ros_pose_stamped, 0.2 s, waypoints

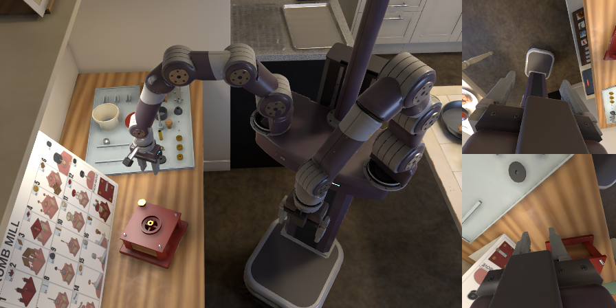R 302 -530 122, 1 0 -100, -22 98 -1, 40. L 346 55 336, 0 0 -100, 0 -100 0, 94. Base. Camera 883 174 1292, -53 -33 -78, -53 85 0
right_pose: {position: {x: 0.3019, y: -0.5297, z: 0.1217}, orientation: {x: -0.111, y: 0.994, z: -0.003, w: 0.007}}
right_gripper: {position: 0.0401}
left_pose: {position: {x: 0.3459, y: 0.0553, z: 0.3361}, orientation: {x: 1.000, y: 0.000, z: -0.001, w: 0.000}}
left_gripper: {position: 0.0940}
base: {forward: 0.0000, left: 0.0000, turn_left: 0.000}

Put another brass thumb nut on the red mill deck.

right_pose: {position: {x: 0.2017, y: -0.5757, z: 0.0952}, orientation: {x: -0.264, y: 0.964, z: -0.005, w: 0.000}}
left_pose: {position: {x: 0.3460, y: 0.0560, z: 0.3361}, orientation: {x: 1.000, y: 0.000, z: 0.000, w: 0.000}}
base: {forward: 0.0002, left: 0.0003, turn_left: 0.000}
